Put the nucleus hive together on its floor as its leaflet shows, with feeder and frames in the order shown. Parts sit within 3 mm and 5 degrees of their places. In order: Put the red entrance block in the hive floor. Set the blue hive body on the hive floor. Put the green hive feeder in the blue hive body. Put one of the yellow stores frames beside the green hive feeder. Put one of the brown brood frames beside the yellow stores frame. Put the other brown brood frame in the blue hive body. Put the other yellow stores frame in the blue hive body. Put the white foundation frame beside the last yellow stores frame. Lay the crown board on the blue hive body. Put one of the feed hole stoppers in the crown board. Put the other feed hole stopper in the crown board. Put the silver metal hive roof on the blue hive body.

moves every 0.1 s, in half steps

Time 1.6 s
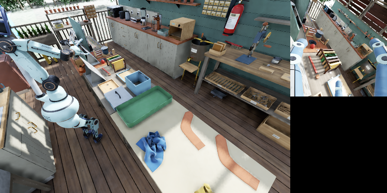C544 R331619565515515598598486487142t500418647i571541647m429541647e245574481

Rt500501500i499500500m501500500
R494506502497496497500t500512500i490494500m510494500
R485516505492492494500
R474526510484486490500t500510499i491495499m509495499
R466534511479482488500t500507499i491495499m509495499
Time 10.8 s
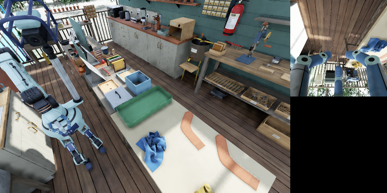C544 R373655346533589470591477533036t500474647i523513646m477513646e291572420

B522484448
B519487456
B516489465
B512492474
B508495483
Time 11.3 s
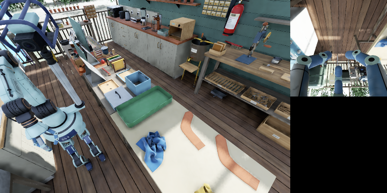C544 R363656321527589464596477517036t500474647i523513646m477513646e295572410

B503498492
hold
hold
hold
hold
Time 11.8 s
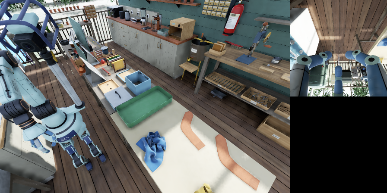C544 R362655320527589464596477515036t500474647i523513646m477513646e295572410

hold
hold
hold
B502500500
B505500500
B510501500
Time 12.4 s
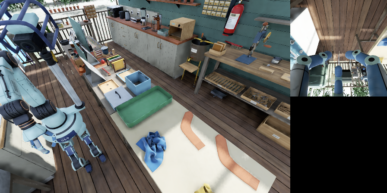C544 R362655319527589464596477515036t500474647i523513646m477513646e296572409

B515501501
B520501501
B523501501
B528502501
B532502501
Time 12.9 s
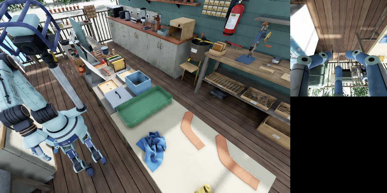C544 R370655310527589464596477516036t500474647i523513646m477513646e303572400

B536502501
B540502501
B544502502
B548502502
B552503502
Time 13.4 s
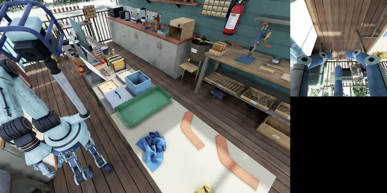C544 R386655292527589464596477516036t500474647i523513646m477513646e317572383

B555503502
B557503502
B560503502
B563504502
B566504502
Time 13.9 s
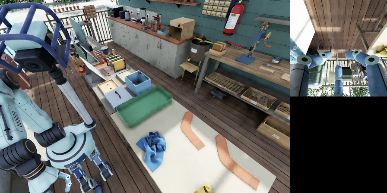C544 R407655267528589464596477517036t500474647i523513646m477513646e337572358

B567504502
B569504502
B571504503
B573504503
B574504503
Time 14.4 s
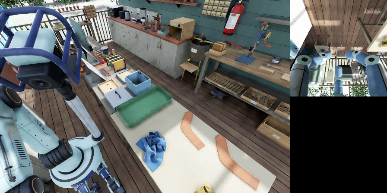C544 R433655238528589464596477518036t500474647i523513646m477513646e362572329

B575504502
B575504502
B575504503
B575504503
B575504503
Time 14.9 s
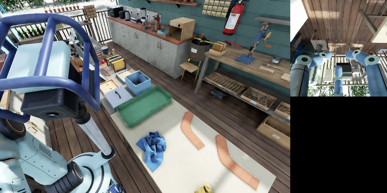C544 R461655207528589465596477519036t500474647i523513646m477513646e388572298

B575504502
B574504502
B573504503
B571504503
B569504502
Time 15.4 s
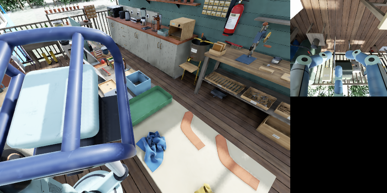C544 R488655178528589465595477520036t500474647i523513646m477513646e415572268

B568504502
B566504503
B563504502
B561503502
B557503502
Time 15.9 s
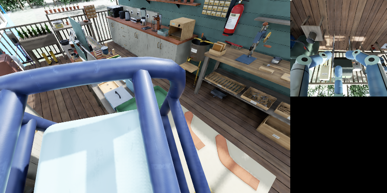C544 R512655153529589465595477520036t500474647i523513646m477513646e438572241

B554503502
B551503502
B548503502
B545503501
B541502501
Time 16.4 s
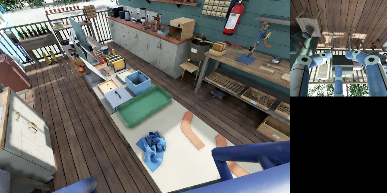C544 R530655134529589465595477521036t500474647i523513646m477513646e457572221

B536502501
B532502501
B528501501
B524501501
B520501501
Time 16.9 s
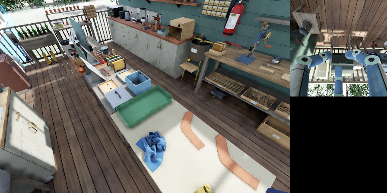C544 R541656122529589466595477521036t500474647i523513646m477513646e468572209

B515501501
B510501501
B506500500
B503500501
B504500505
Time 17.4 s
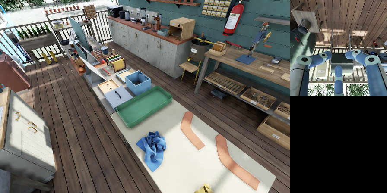C544 R544655120529589466595477522036t500474647i523513646m477513646e472572205

B509499511
B516499518
B522498525
B527498532
B532498538
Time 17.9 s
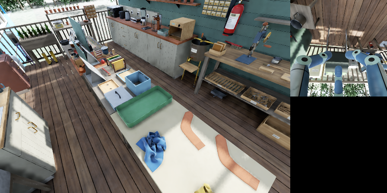C544 R556655116532589468593477530036t500474647i523513646m477513646e476572196

B538498545
B543498550
B547498555
B551498561
B554499565
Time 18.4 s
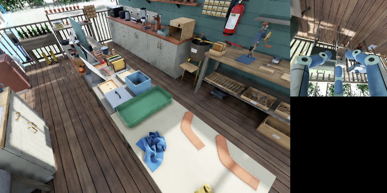C544 R586655113538589475585477548036t500474647i523513646m477513646e490572176

B558499570
B562498574
B564498576
B567499579
B568499580
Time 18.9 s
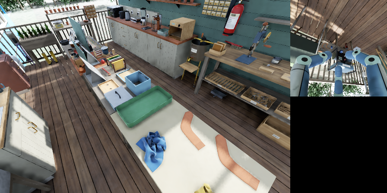C544 R622655118543589486569477568036t500474647i523513646m477513646e516572153

B570499583
B570499584
B570499584
B570499584
B571499584
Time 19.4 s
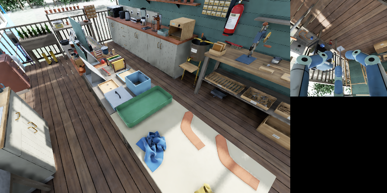C544 R667655139545589501542477588036t500474647i523513646m477513646e552572136

B570499583
B568499581
B566499579
B563498575
B561498573
